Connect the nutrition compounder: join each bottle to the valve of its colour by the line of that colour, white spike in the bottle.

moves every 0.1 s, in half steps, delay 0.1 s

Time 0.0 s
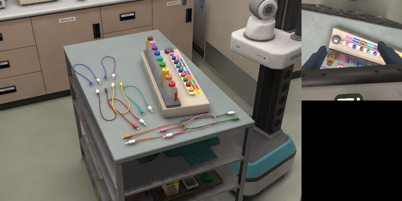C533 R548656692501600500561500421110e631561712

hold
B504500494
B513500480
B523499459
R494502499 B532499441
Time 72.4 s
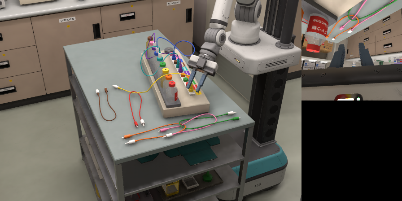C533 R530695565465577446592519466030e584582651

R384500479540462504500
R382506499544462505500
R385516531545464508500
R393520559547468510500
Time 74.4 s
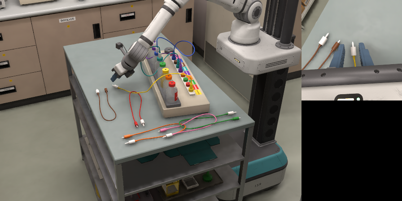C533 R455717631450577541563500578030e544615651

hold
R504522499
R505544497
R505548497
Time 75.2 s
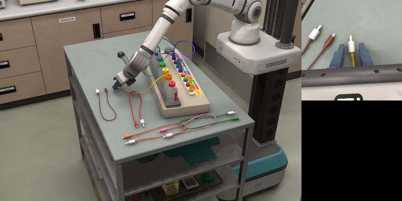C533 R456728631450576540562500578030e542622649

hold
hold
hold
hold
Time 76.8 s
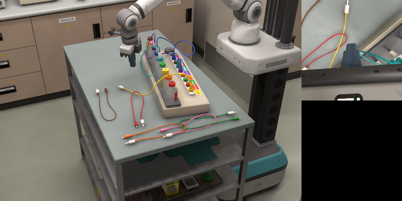C533 R478693617507598518539480590000e547606656

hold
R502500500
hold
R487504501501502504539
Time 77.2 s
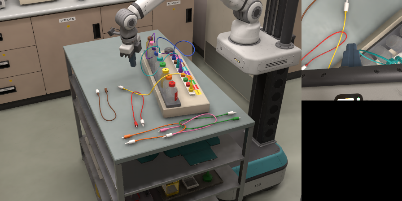C533 R478693617508598518539480590000e547606656

R463516502505506513500
R436530505509510524500
R413540504511514533500
R403546506512516537500
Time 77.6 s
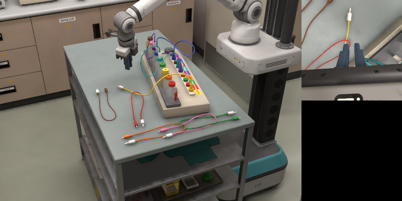C533 R468698618496597523547482587020e543614654

R398548507512518541500
R402548508510516541500
R410544509510514539500
R422540510509512537500
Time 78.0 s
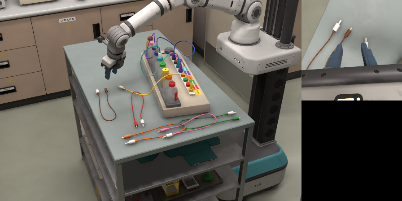C533 R444709620470589534562492578039e537632650

R440536505506508530500
R458530503504504521500
R477524503501502513500
R491518502
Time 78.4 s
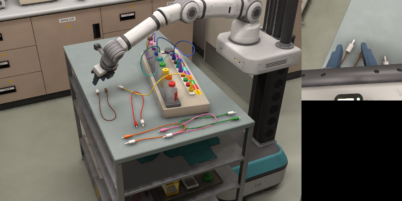C533 R435716621458582538566499575039e534643649

hold
hold
hold
R501524496
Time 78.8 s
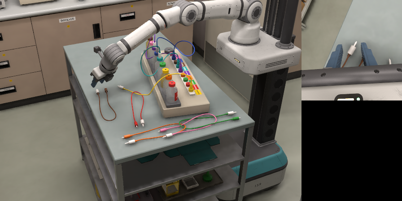C533 R434717621457582538566500575039e534644649

R499548496
R499552496
R498536498
R500520500
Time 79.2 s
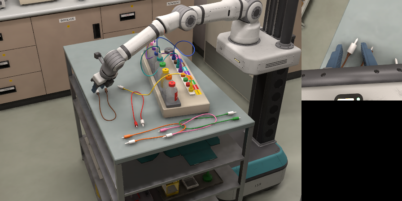C533 R434727620457582538566500575039e533652648

R500512500500500500461
hold
hold
hold
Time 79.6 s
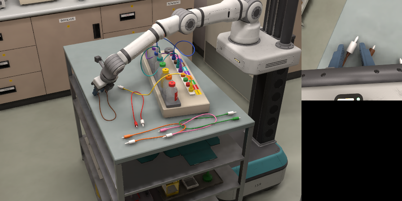C533 R434729620457582538566500575023e533653648

hold
hold
hold
hold
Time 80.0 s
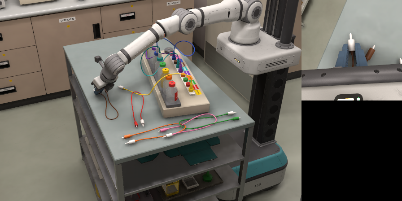C533 R434729620457582538566500575013e533653648

R505468505499500496500
R513436515496500489500
R536418540491500474500
R560422566487498456500
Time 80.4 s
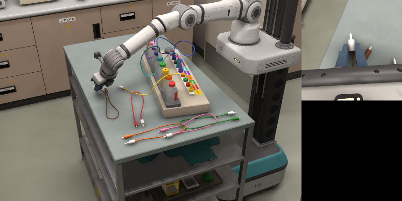C533 R436720622462585536566497575013e533639651

R571428581483496447500
R576436584479494444500
R580440587477494446500
R579442590474494447500
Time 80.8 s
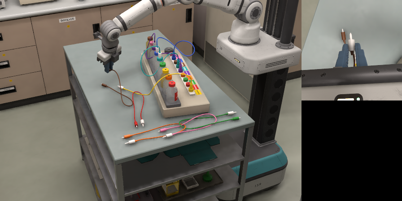C533 R452705639496597523560484579013e534617666

R579442590472492449500
R577446590470490449500
R576448592470490451500
R578448594467492452500
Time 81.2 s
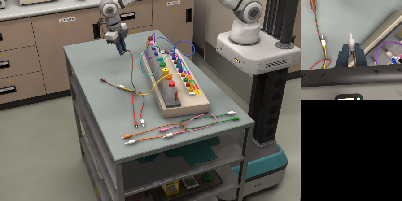C533 R470691661535594501546481587013e535606683

R578448594465492454500
R576450594465490454500
R575458590466490456500
R570466584468492458500
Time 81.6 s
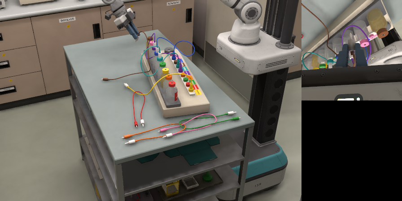C533 R487681681564575482536491593013e536602698

R558484572471494465500
R544506554477494473500
R522520529489496483500
R506524509
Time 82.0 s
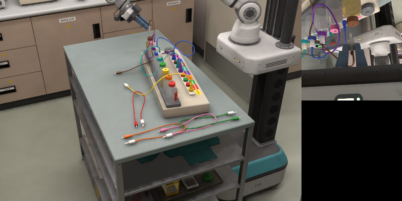C533 R496680693578557474532500595013e534605706

R500516500500500500500
hold
hold
hold
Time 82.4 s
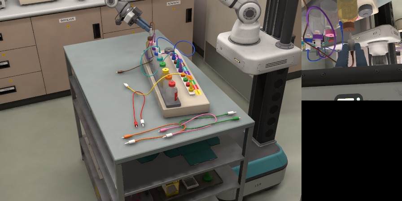C533 R496682693578557474532500595013e533606706

hold
hold
hold
hold
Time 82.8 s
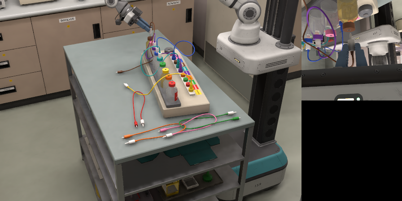C533 R496683693578557474532500595013e533606706

hold
hold
hold
hold
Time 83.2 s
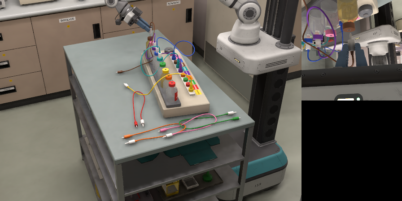C533 R496683693578557474532500595013e533606706

hold
hold
R502502498
R503506495500500498500
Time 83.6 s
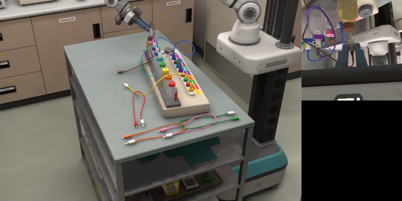C533 R496683693578557474532500595013e533606706

R501506494
R500506498
R500510500
R500516500
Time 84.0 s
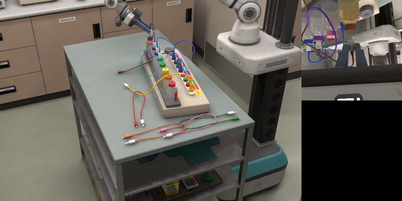C533 R496685692579556474532499595013e532607706

R500522500
R500526500
R502528500
R502530500
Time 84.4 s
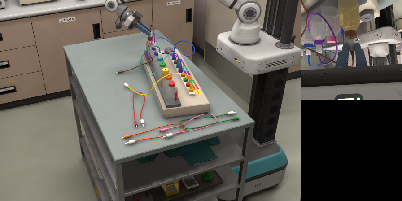C533 R496688692579556474532500595014e531610706

R502524500
hold
hold
hold
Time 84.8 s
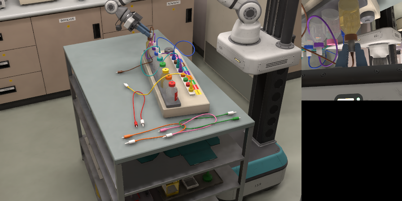C533 R496689692579555473532500595014e530611706

hold
hold
hold
hold
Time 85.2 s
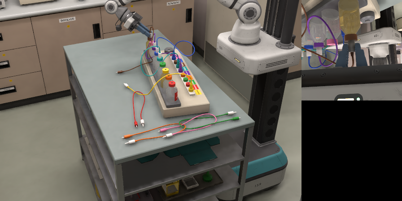C533 R496689692579555473532500595013e530611706

hold
hold
R502510500502500502500
R502500500500500500510
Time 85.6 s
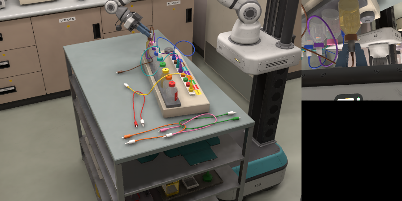C533 R496689692579555473532500595013e530611706

R502498500500500500507
hold
hold
R496496501502500502500
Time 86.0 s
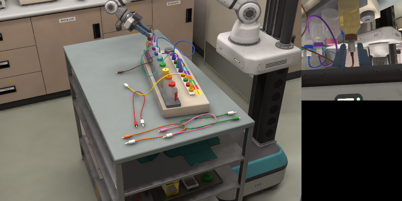C533 R496689692580554473532500595020e530610706

R478482508502500509500
R459464512506500518500
R435460498518504530500
R422468473530510541509
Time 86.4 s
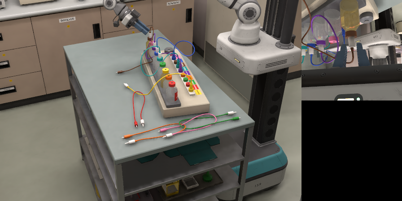C533 R489684694574563475533499595020e532608705

R429500438541516546500
R448532409548522545500
R461550396548524545500
R467556395544524544500
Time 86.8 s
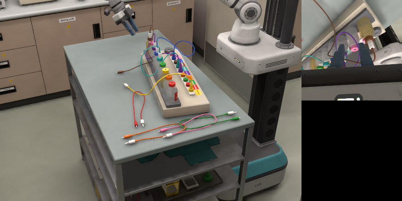C533 R476686679546588492547483586029e537602692

R471558398541524546500
R475560397539524547500
R477560397537522549500
R481562400534522550500
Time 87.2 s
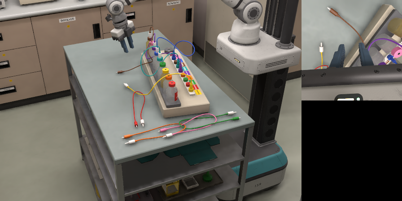C533 R469700654510598519571479568029e541602674

R485560407530520549500
R491556416525516546500
R497550436518512541500
R503544456514508532500
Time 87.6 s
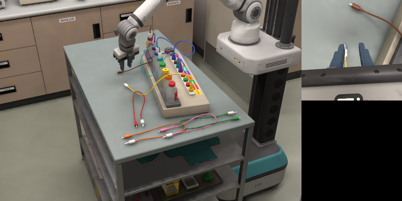C533 R467712636481590538583494555029e544609657

R505534477508504520500
R504526491
R504514501500500502500
hold
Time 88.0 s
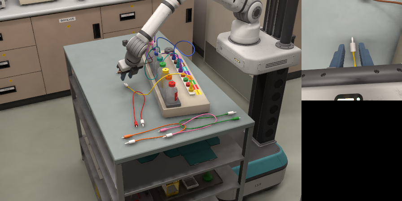C533 R468718633473587542584500554029e545612652

hold
R500522500
R500546500
R500548500
